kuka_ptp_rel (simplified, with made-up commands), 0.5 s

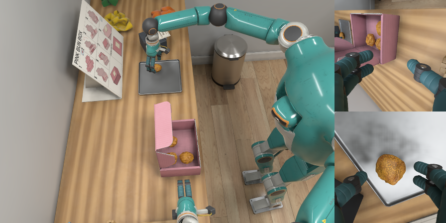R joints 81 66 -56 57 85 -91 -51, 591 -445 49, -1 0 -100, 51 86 0, 68, tips 0 -43 145, 12 42 147, -12 42 146. L joints 78 61 -38 63 118 -94 -75, 573 244 159, -7 -71 -71, 6 70 -71, 50, tips 0 34 146, 12 -33 147, -12 -33 147. Torso joints 447. Base. Camera 622 530 1115, -4 -54 -84, -99 15 -5

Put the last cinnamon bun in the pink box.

R: PTP_REL {A1 -0.97, A2 -1.36, A3 -0.15, A4 -2.13, A5 -0.59, A6 1.57, A7 -1.21}
R: GRIP(54.8)
R: SET_thumb({thumb_x 0.0, thumb_y 8.7, thumb_z 0.0})
R: SET_index({index_x 0.0, index_y -7.4, index_z 0.0})
R: SET_middle({middle_x 0.0, middle_y -8.1, middle_z 0.0})
L: GRIP(50.3)
